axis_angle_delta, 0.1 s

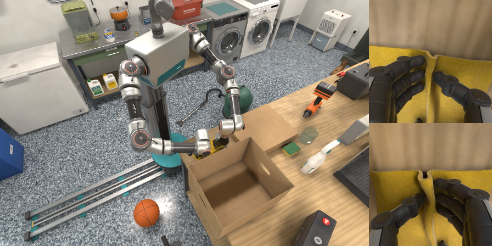R 524 -204 920, 0 4 -100, -94 35 1, 14, tips 0 -16 145, 23 14 146, 0 15 147, -23 15 147. L 575 -69 918, -4 -1 -100, 93 -36 -3, 11, tips 0 13 141, 23 -17 145, 0 -16 145, -23 -16 145. Base. Camera 856 -732 2015, -42 48 -77, 78 63 -3

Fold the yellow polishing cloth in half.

right position: 0.0 0.0 -0.4; rotation: 0.66 0.75 0.01 0.1; gripper: 0.7; thumb: 0.0 0.6 -0.2; index: 0.0 -0.2 0.0; middle: 0.0 -0.3 -0.1; ring: 0.0 -0.4 -0.1
left position: 0.1 0.0 -0.1; rotation: -0.82 0.56 -0.10 0.1; gripper: 0.4; thumb: 0.0 -0.6 -0.1; index: 0.0 0.4 -0.1; middle: 0.0 0.4 -0.1; ring: 0.0 0.4 -0.1
base: 0.0 0.0 0.0
